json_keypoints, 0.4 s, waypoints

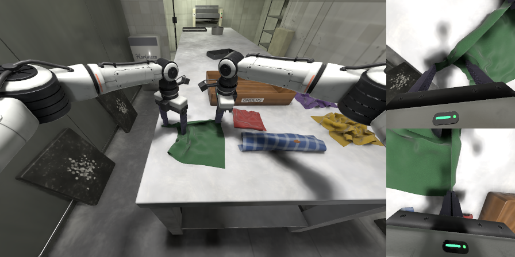R 603 -115 38, 17 0 -98, 98 1 17, 2. L 577 85 14, 0 0 -100, -55 -83 0, 95. Base. Head 0 45. Camera 150 0 430, 71 0 -70, 0 -100 0
{"right": {"points": [581.8, -115.2, 155.7, 592.0, -115.3, 35.6, 613.5, -115.1, 39.4]}, "left": {"points": [576.3, 85.3, 133.6, 544.8, 37.0, 13.6, 608.7, 133.1, 13.7]}, "base": [0.0, 0.0, 0.000], "head": [-0.001, 0.784]}

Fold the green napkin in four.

{"right": {"points": [582.9, -115.7, 155.0, 594.0, -116.0, 35.1, 613.7, -115.8, 38.6]}, "left": {"points": [580.3, 85.2, 125.7, 544.0, 30.9, 5.5, 616.8, 140.4, 5.9]}, "head": [-0.003, 0.783]}
